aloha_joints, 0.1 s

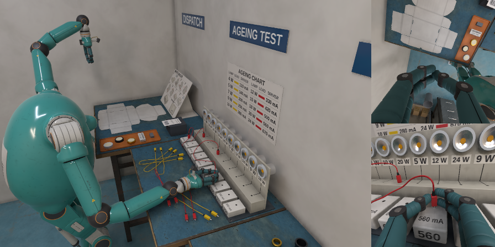R joints 12 30 7 93 9 -6 109, 585 -435 59, 100 -6 -3, -6 -100 2, 6, tips 0 -11 144, 12 11 146, -12 13 147. L joints 22 131 7 75 -52 112 -91, 330 511 466, 0 0 -100, 0 -100 0, 0, tips 0 6 145, 12 -3 146, -12 -3 146. Torso joints 460. Base. Camera -40 -1202 824, 47 76 -45, 84 -54 -3
[0.378, 2.288, 0.131, 1.302, -0.911, 1.960, -1.589, 0.00, 0.000, 0.006, 0.145, 0.012, -0.003, 0.146, -0.012, -0.003, 0.146, 0.203, 0.516, 0.126, 1.630, 0.157, -0.105, 1.901, 0.04, 0.000, -0.011, 0.144, 0.012, 0.011, 0.146, -0.012, 0.013, 0.147, 0.460, 0.000, 0.000, 0.000]

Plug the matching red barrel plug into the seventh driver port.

[0.380, 2.290, 0.131, 1.300, -0.910, 1.962, -1.590, 0.00, 0.000, 0.004, 0.144, 0.012, -0.002, 0.146, -0.012, -0.002, 0.146, 0.202, 0.517, 0.124, 1.633, 0.160, -0.116, 1.903, 0.00, 0.000, 0.000, 0.139, 0.012, 0.003, 0.143, -0.012, 0.002, 0.142, 0.460, 0.000, 0.000, 0.000]
